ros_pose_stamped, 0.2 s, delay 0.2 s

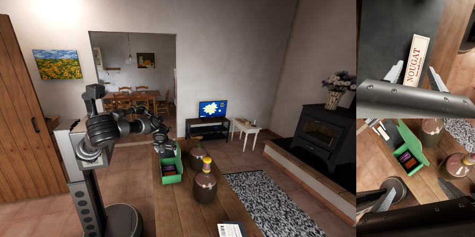R 503 -260 385, 22 41 -88, 88 -47 0, 110. L 546 364 47, 0 -21 -98, -100 3 -1, 64. Base. Camera 383 -1056 930, 22 90 -37, 97 -24 0
right_pose: {position: {x: 0.5026, y: -0.2599, z: 0.3851}, orientation: {x: -0.832, y: -0.500, z: -0.207, w: 0.125}}
right_gripper: {position: 0.1100}
left_pose: {position: {x: 0.5459, y: 0.3636, z: 0.0468}, orientation: {x: 0.692, y: -0.714, z: 0.074, w: 0.073}}
left_gripper: {position: 0.0636}
base: {forward: 0.0000, left: 0.0000, turn_left: 0.000}

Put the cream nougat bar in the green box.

right_pose: {position: {x: 0.5026, y: -0.2601, z: 0.3851}, orientation: {x: -0.832, y: -0.500, z: -0.207, w: 0.125}}
left_pose: {position: {x: 0.5465, y: 0.3634, z: 0.0267}, orientation: {x: 0.692, y: -0.714, z: 0.075, w: 0.072}}
base: {forward: 0.0000, left: 0.0000, turn_left: 0.001}
